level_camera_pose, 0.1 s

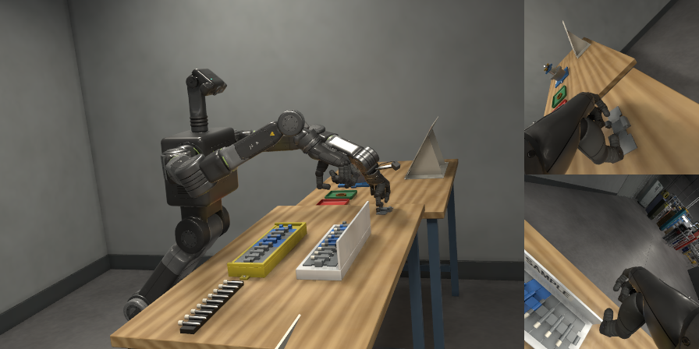R 167 349 1555, 0 100 0, 98 0 -19, 21, tips 17 22 106, 17 73 107, 6 44 74, -10 40 66, -22 39 60. L 396 556 2151, 0 100 0, -51 0 -86, 22, tips 16 -21 106, 17 -73 108, 6 -43 74, -10 -40 66, -21 -39 59. Base. Camera 580, -2 18 98, 99 11 0
R542587639500600500598500481021t500500500i500500500m500500500r500500500l500500500 L599639788500600500449500414022t500500500i500500500m500500500r500500500l500500500 B500500500

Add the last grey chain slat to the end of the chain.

R542587639500600500598500481022m500501500r500500501 L599644788500600501449500414019t500497500i500503500
